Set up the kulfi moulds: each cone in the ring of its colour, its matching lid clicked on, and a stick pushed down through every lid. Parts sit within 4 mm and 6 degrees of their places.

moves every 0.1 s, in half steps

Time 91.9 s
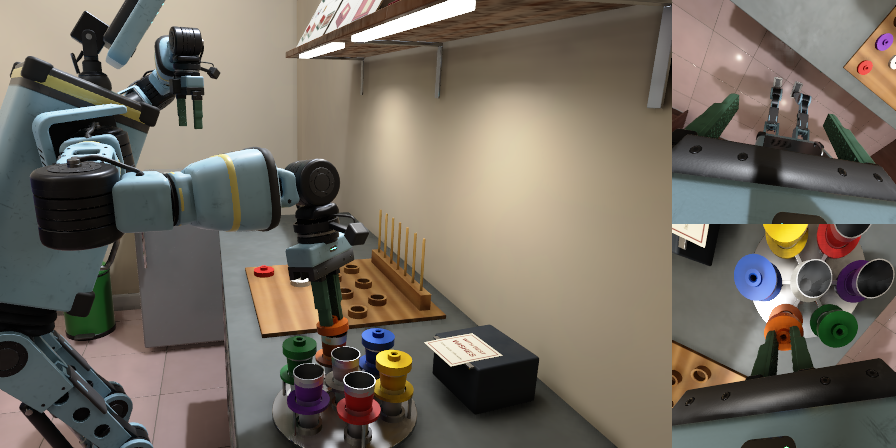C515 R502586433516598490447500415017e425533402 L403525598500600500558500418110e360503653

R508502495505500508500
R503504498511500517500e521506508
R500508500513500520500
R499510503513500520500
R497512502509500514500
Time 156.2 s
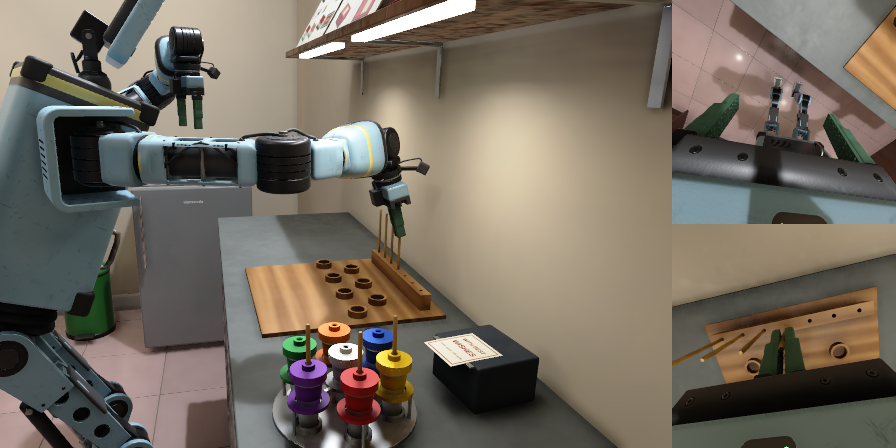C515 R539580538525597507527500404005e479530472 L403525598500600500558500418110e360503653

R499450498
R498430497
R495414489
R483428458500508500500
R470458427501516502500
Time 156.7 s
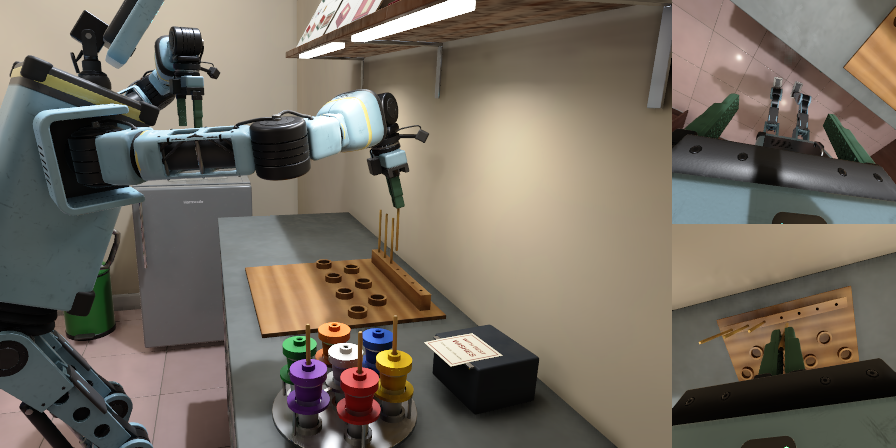C515 R538563534525597506525499403005e479523468 L403525598500600500558500418110e360503653

R464482405501518502500
R460494400500520500500
R460498400500522500500
R460498400501522502500
R460498400499520503500
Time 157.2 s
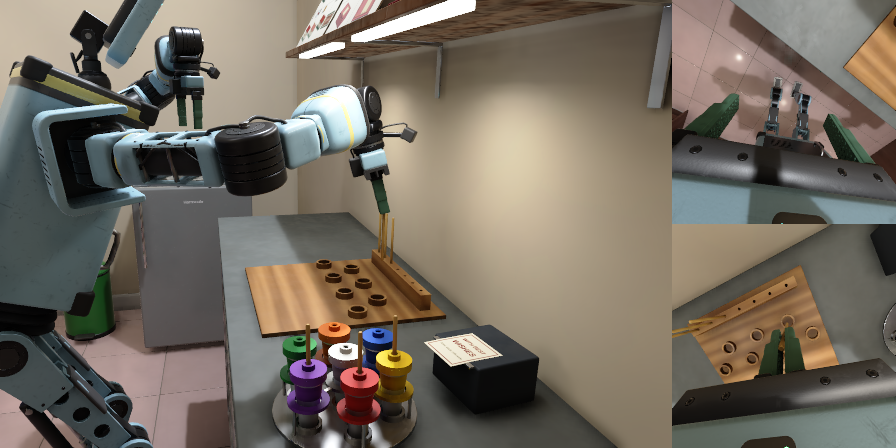C515 R526560504526597501504500400005e471524443 L403525598500600500558500418110e360503653

R460498400498520501500
R459498401500522500500
R459498401500522500500
R460498400499520503500
R462498401499520503500
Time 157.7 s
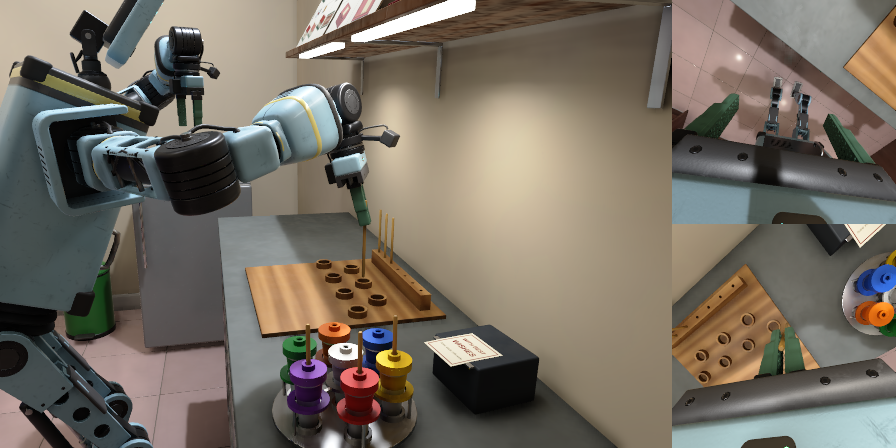C515 R516559480526597496486500401005e456526423 L403525597500600500558500418110e360503653

R460498400500522500500
R459498401500522500500e434514444
R460498402500520500500e434518452
R462498401500520500500e433522457
R462496401500520500500
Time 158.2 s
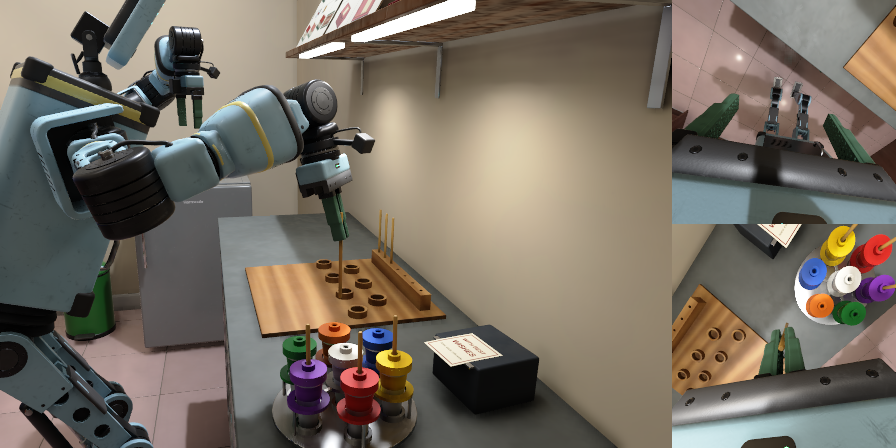C515 R505558452525596492467500406005e437531408 L403525598500600500558500418110e360503653

R459498401499520503500
R459498401499522503500e426500469
R461498404500522500500e424484472
R468498419500518500500e430470478
R476498439498512501500e452476488
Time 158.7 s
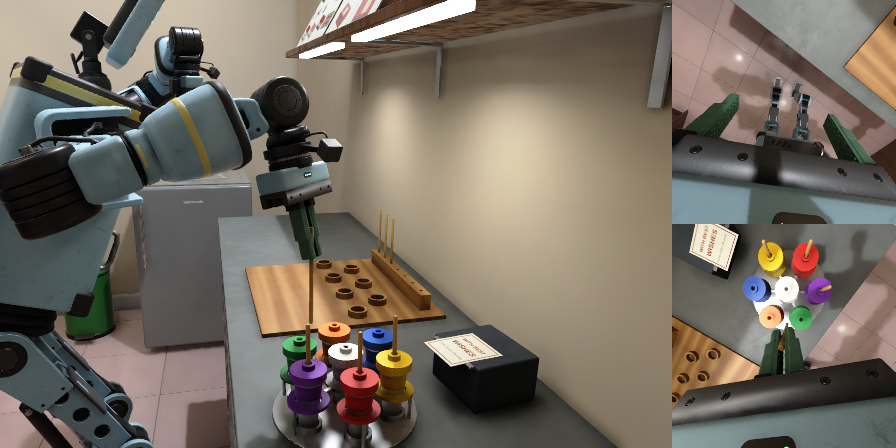C515 R494557425522597487448500414005e417529400 L403525597500600500558500418110e360503653

R487498468498506501500e475490494
R496500490
hold
hold
R495508492
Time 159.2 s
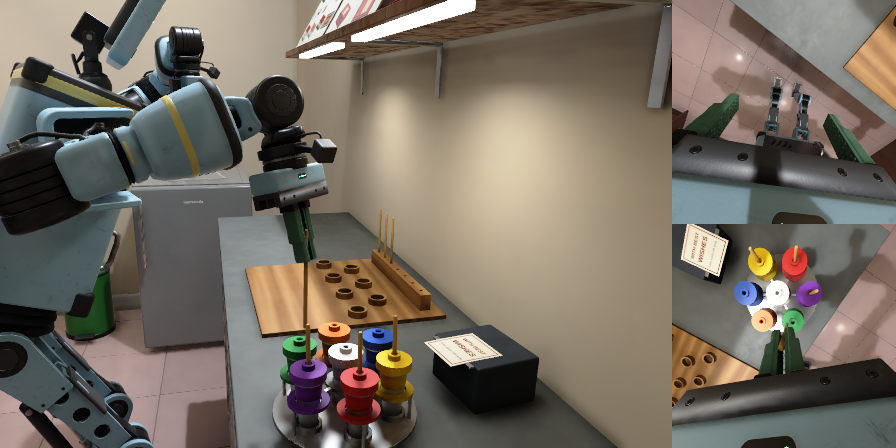C515 R493557422521597486447500415005e414528399 L403525598500600500558500418110e360503653

R489514483
R490514485
R496512493
R500512500
R501512502
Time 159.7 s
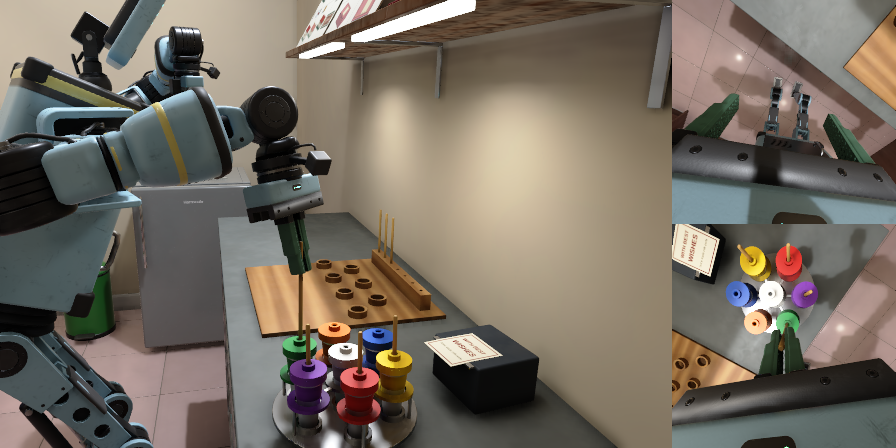C515 R492561420522597486447500415005e410528399 L403525598500600500558500418110e360503653

R500512500
R500512500
R502512499
hold
hold
hold
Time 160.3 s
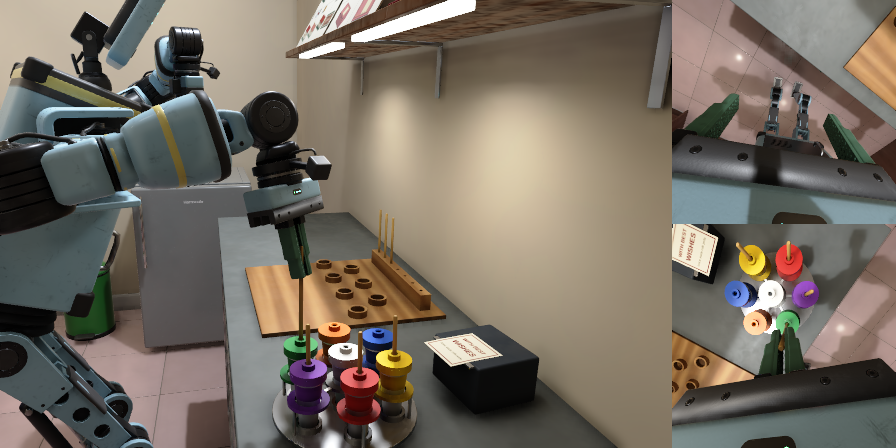C515 R492562420522597486447500415005e410528398 L403525598500600500558500418110e360503653

R500530500
R500556500
R502572499e489512497
R502578499502500499500e489514497
R502578499e496508500
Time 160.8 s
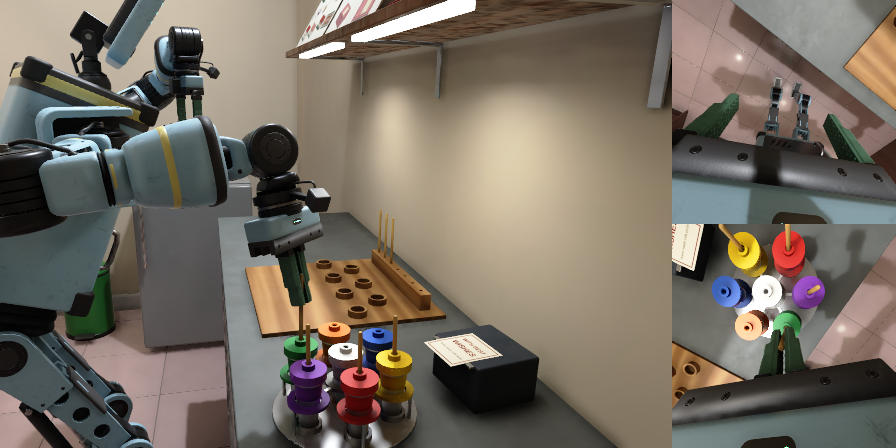C515 R491575420522597486447500415005e408529398 L403525598500600500558500418110e360503653

R500572500e498506501
R503558501e500506500
R503546501e503504501
R500532500
hold
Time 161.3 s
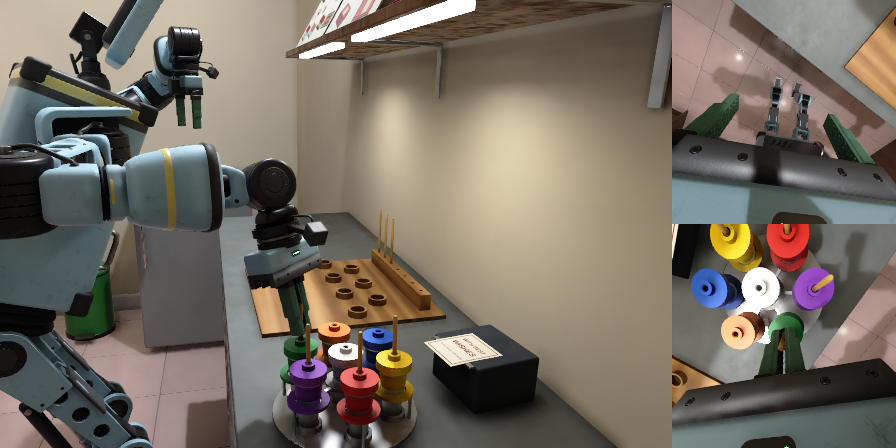C515 R491584420524596485447500415005e407530398 L402525598500600500558500418110e360503653

hold
hold
R502514499503500505521
R502498499
R502472499
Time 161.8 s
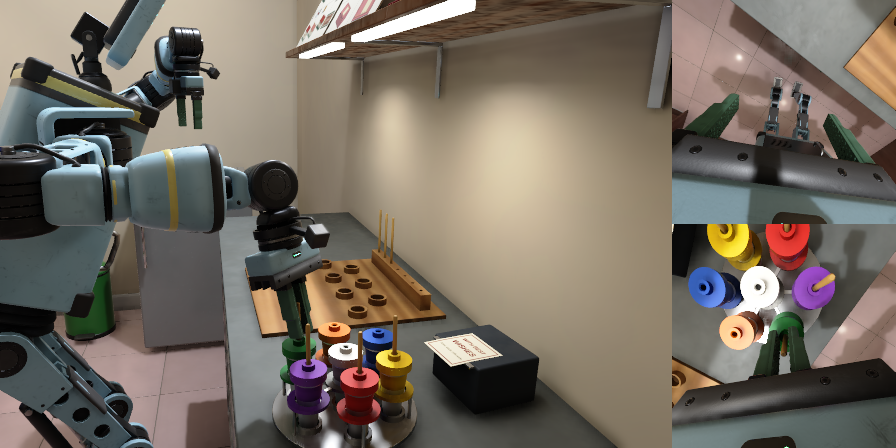C515 R492585419522597486447500415020e408530398 L403525598500600500558500418110e360503653

R501440502e502498499
R500418507e510498501
R506412517e524494504
R518438550500492500500e543494508
R531468582500484500500e560496512
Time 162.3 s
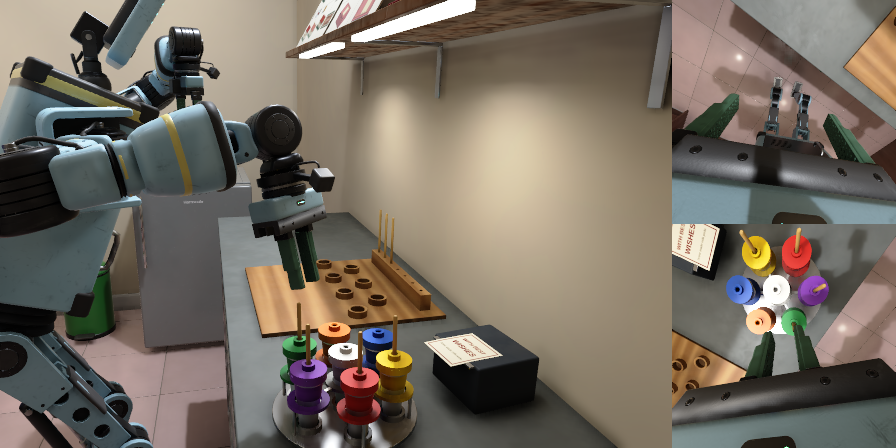C515 R493566425522597487449500414026e413528399 L403525597500600500558500418110e360503653

R535490596498482501500e570496517
R536500602500480500500e577496525
R536502602500480500500e576502528
R535502601500482500500
R535502601500482500500
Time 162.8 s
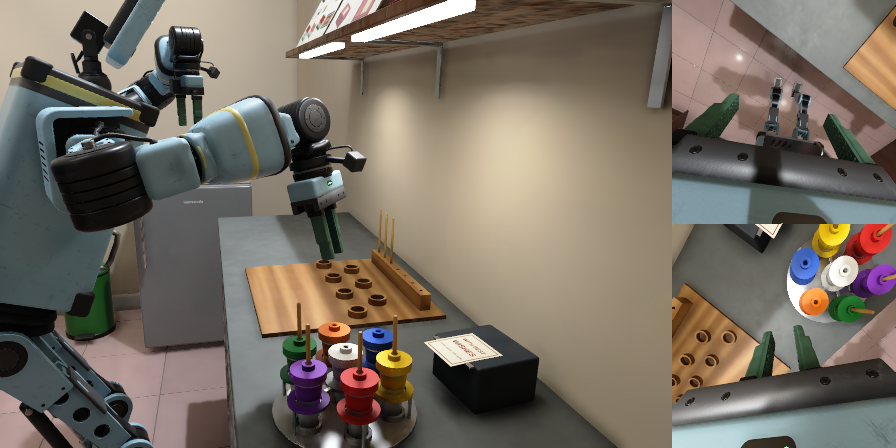C515 R503565452524597491465500406026e434528406 L403525597500600500558500418110e360503653

R535502601500482500500
R537502600502480499500
R535504601502480499500
R534502599499482498500
R535500601499482498500
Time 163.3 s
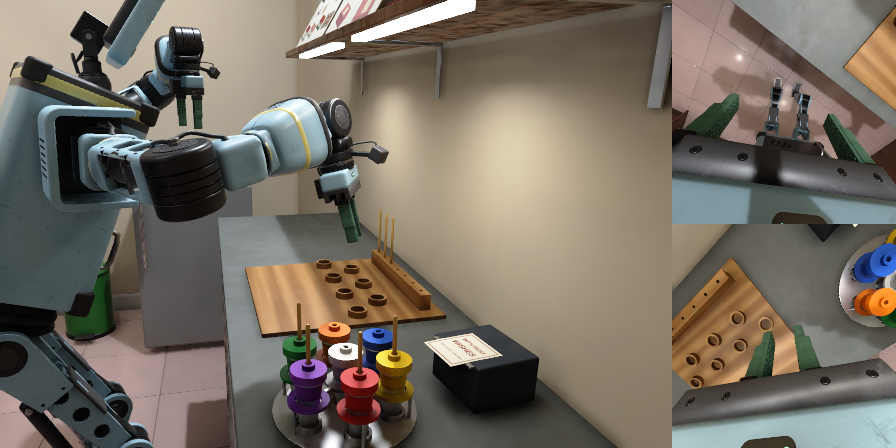C515 R512566477525597495481500402026e454528421 L403525597500600500558500418110e360503653

R535502601500480500500
R535502601500480500500
R535502601500482500500e552496576
R534502599502482499500
R534500599502480499500
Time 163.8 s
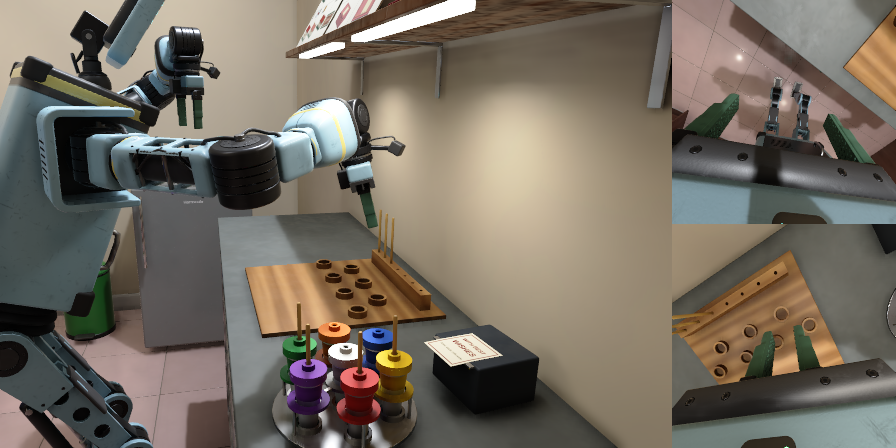C515 R522566507525597500500500400026e470528442 L403525597500600500558500418110e360503653

R534502599499480498500
R537502600499482498500
R535502601502482499500
R535500601502482499500
R533500597499482498500
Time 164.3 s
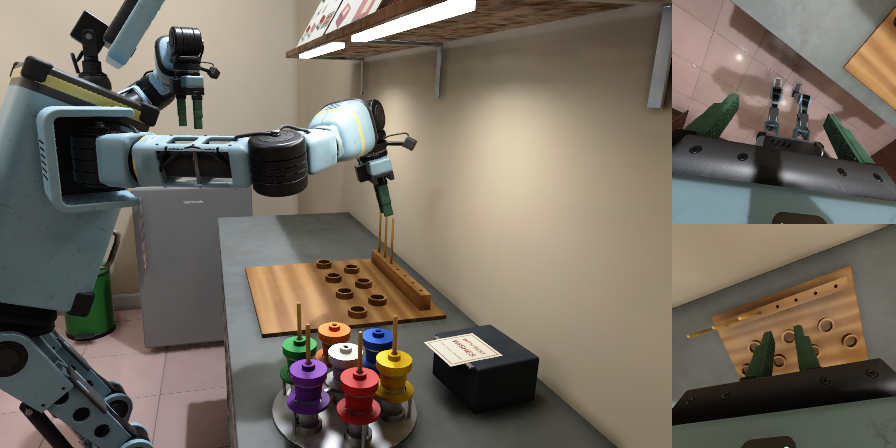C515 R531567532525597504516500401026e479528467 L403525598500600500558500418110e360503653

R528504582499484498500
R521508560502488499500
R512506530502494499500
hold
hold
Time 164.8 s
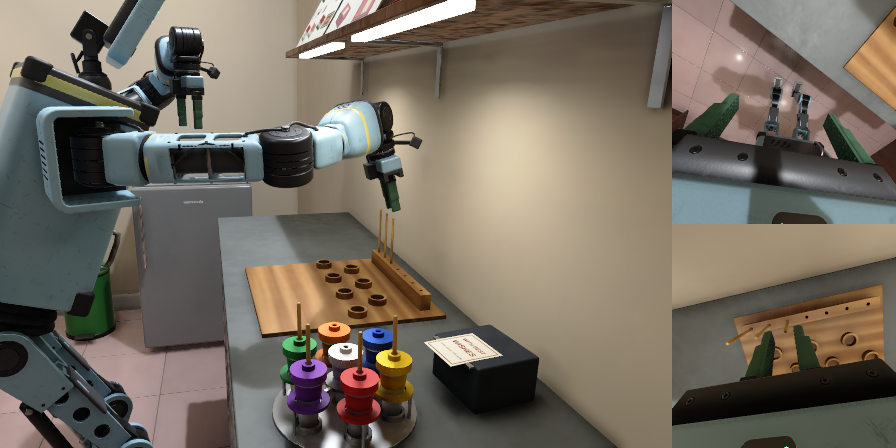C515 R536568549525597507527500404026e480528481 L403525598500600500558500418110e360503653

hold
R502518499
R503538501
R502556499
R500562500
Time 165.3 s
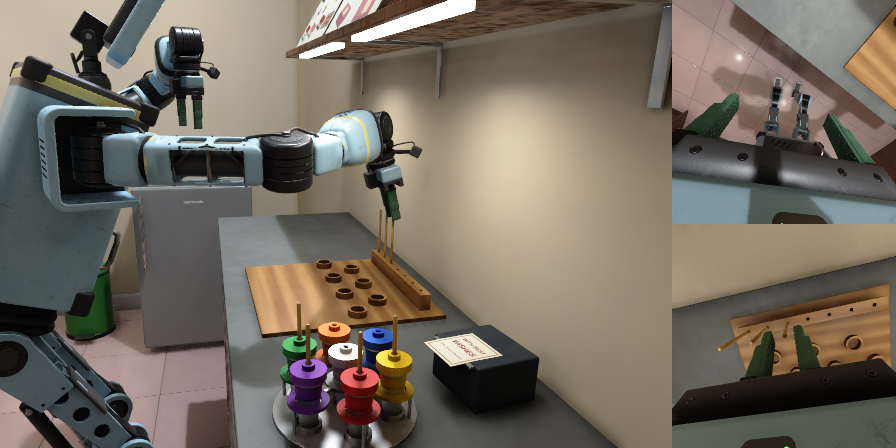C515 R536575549525597507527500404026e480531481 L403525598500600500558500418110e360503653

R500554500
R500542500500500500474
R500524500
R500510500
hold
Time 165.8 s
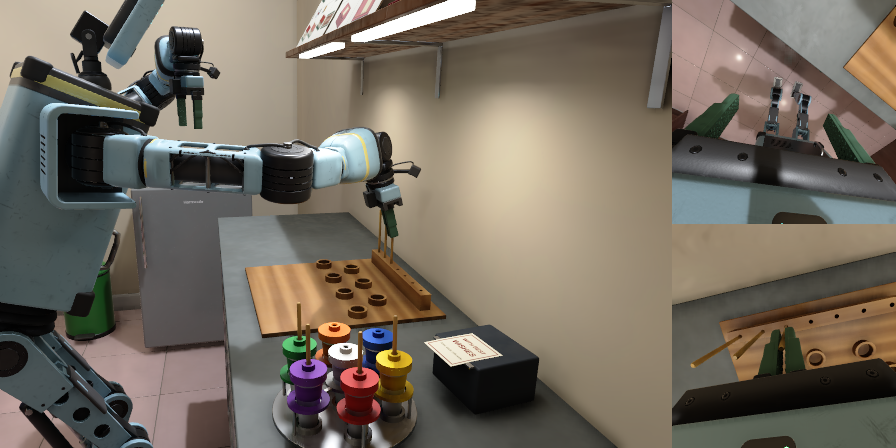C515 R536585548525597507527500404005e480535480 L403525598500600500558500418110e360503653

hold
R500484500
R500466500
R500452500
R499444498
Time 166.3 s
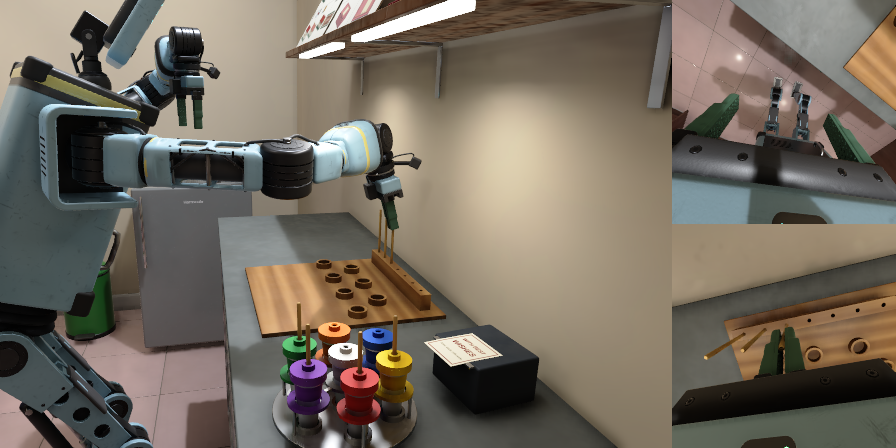C515 R536579548525597507527500404005e480533480 L403525598500600500558500418110e360503653

R497422492
R496410479500502500500
R488432444500508500500
R480468408500516500500
R480488390500520500500
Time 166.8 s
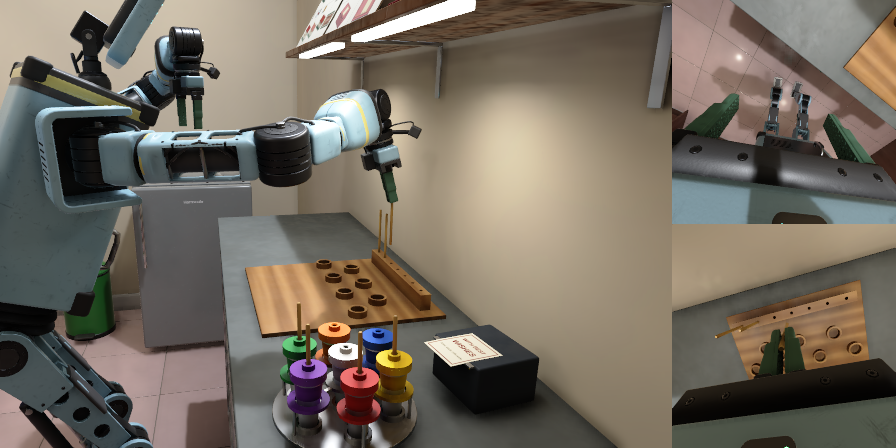C515 R534561537526596505520500402005e479526470 L403525598500600500558500418110e360503653

R479496388499520503500
R477500389499522503500
R477498389500522500500
R477498389500520500500
R477498389501520502500
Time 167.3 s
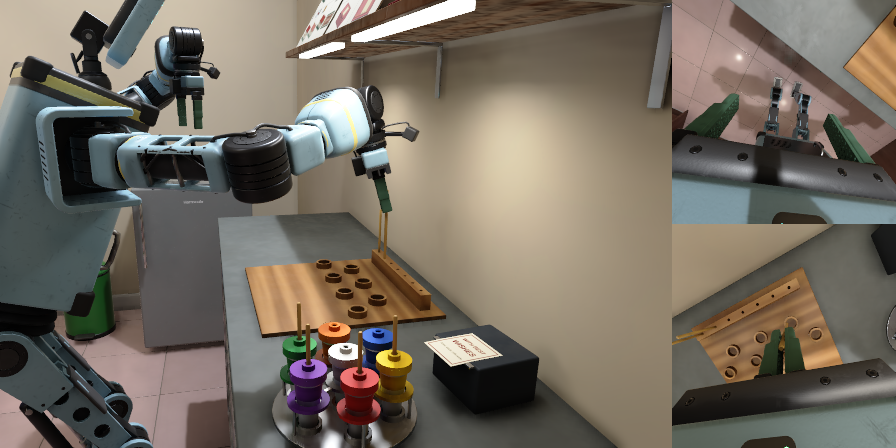C515 R528560506526596500501500400005e471527444 L403525598500600500558500418110e360503653

R477498389499520503500
R477498389498520501500
R478498391500520500500
R477498389500522500500
R477498389498522501500
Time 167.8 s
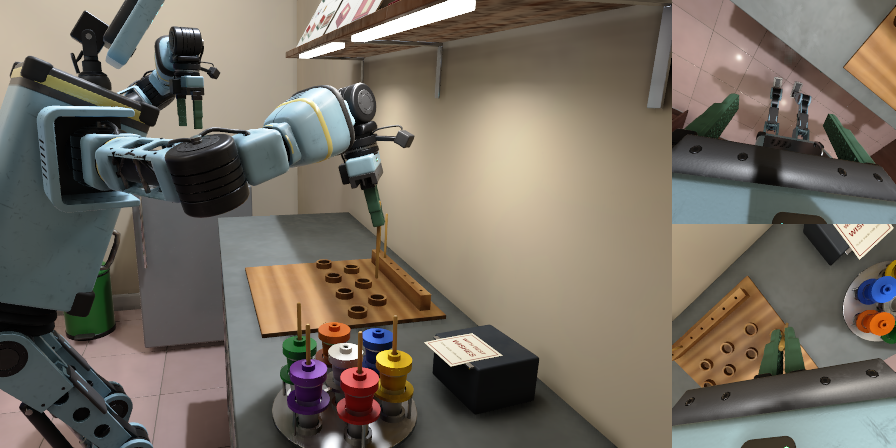C515 R522559475526597495481500402005e457527423 L403525598500600500558500418110e360503653

R478498391498520501500
R478498391500520500500
R477496389501520502500e440504450
R477496389501520502500e441508459
R477498389500522500500
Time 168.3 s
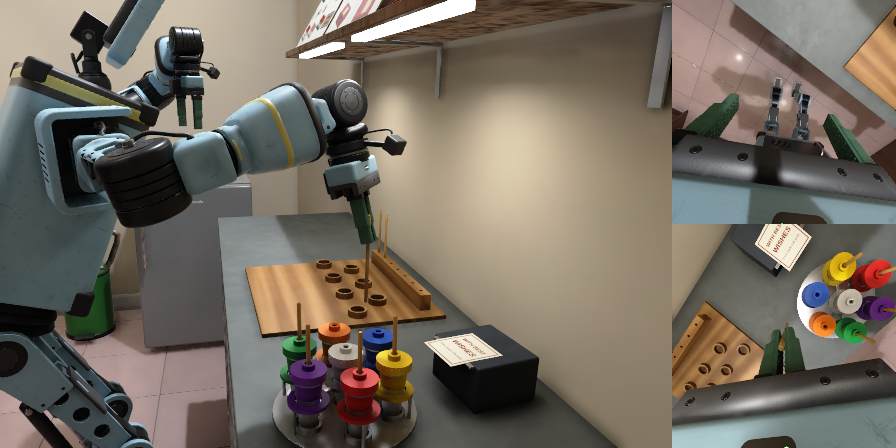C515 R516558445524597491463500407005e441528410 L403525597500600500558500418110e360503653

R477498389498522501500
R478498393500520500500
R480498408500516500500
R486498429500512500500
R494498464
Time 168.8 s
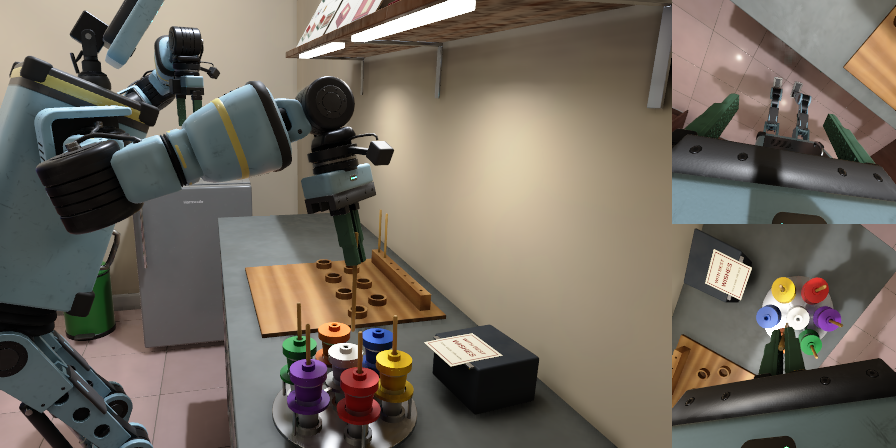C515 R510557419522597487448501415005e428528404 L403525597500600500558500418110e360503653

R498500489497502499500
hold
hold
R493506488e491508496
R486514481
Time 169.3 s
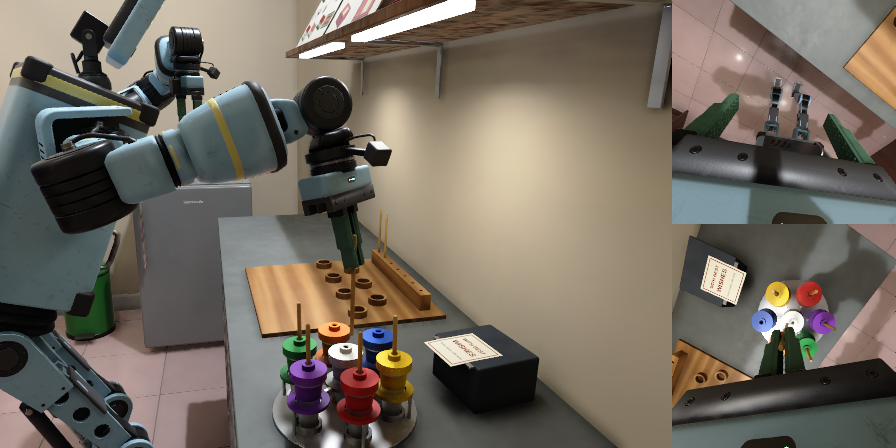C515 R510558417522597486447500415005e427528403 L403525598500600500558500418110e360503653

R489514486
R497510495
R500512500
R500512500
R500512500
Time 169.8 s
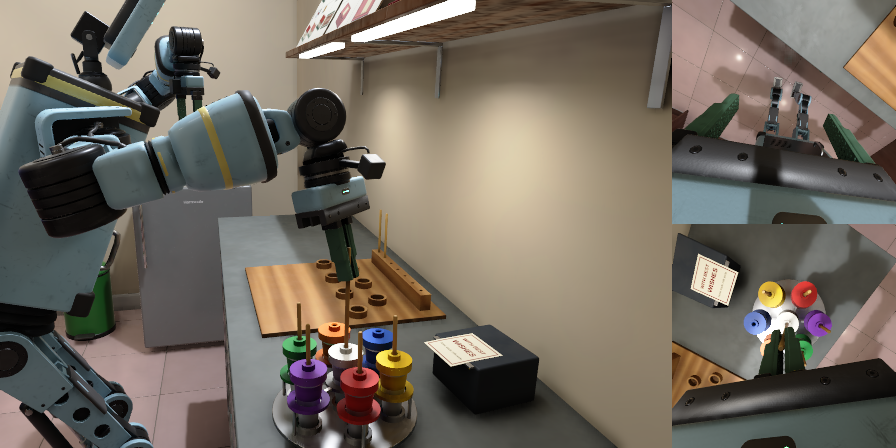C515 R508561415522597486447500415005e424529402 L403525598500600500558500418110e360503653

R500512500
hold
R502508499501500502500
hold
hold
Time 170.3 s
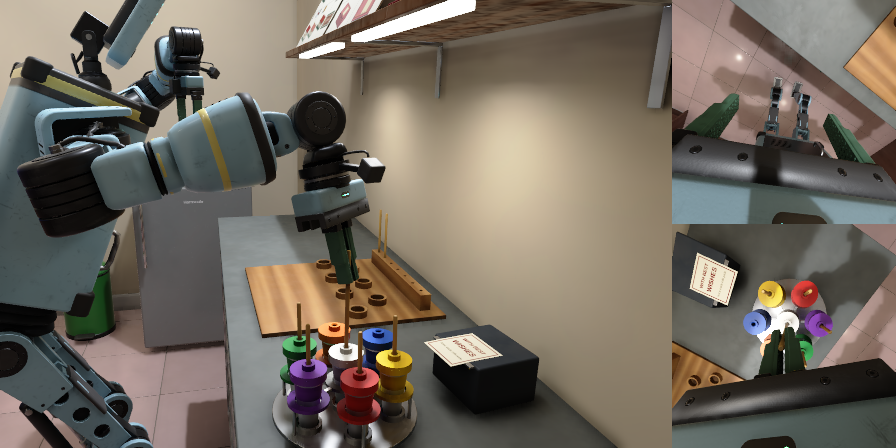C515 R508562415522597486447500415005e424529402 L403525598500600500558500418110e360503653

R500532500
R500556500
R502574499e491508496
R502580499e491510496
R502578499e494506499
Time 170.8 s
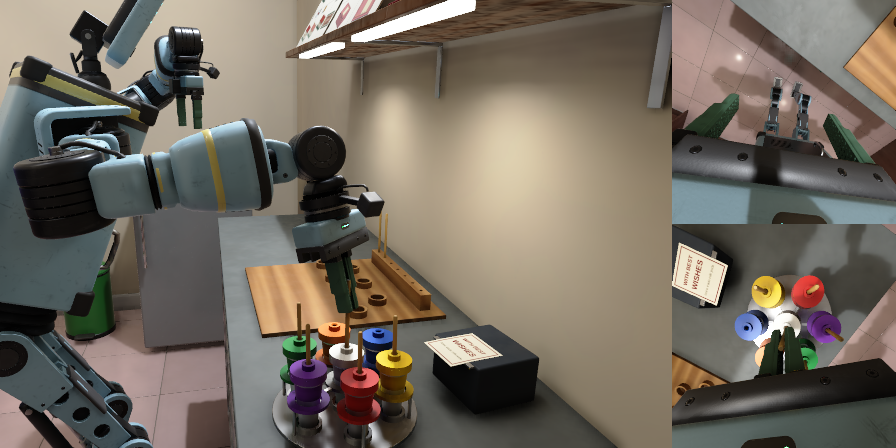C515 R508575415522597486447500415005e422530401 L403525598500600500558500418110e360503653

R500570500e497504499
R499560498
R502544499
R499532498
hold
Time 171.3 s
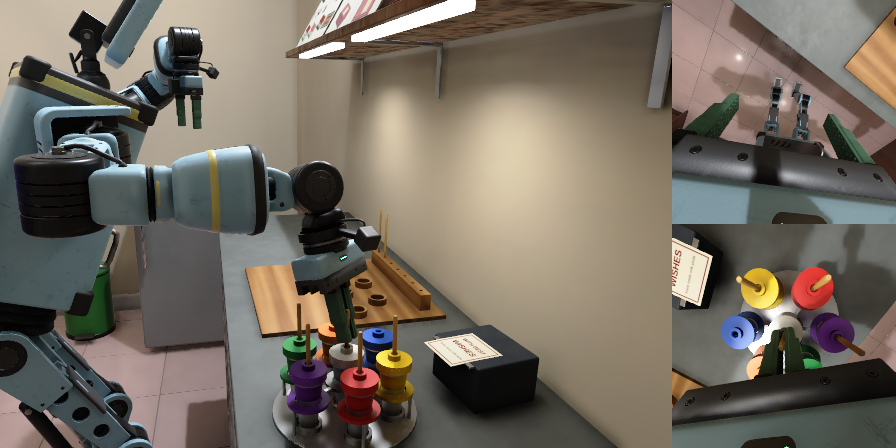C515 R508584415524596485447500415005e421530401 L402525598500600500558500418110e360503653

hold
hold
R501516497502500503521
R501498497
R504464500
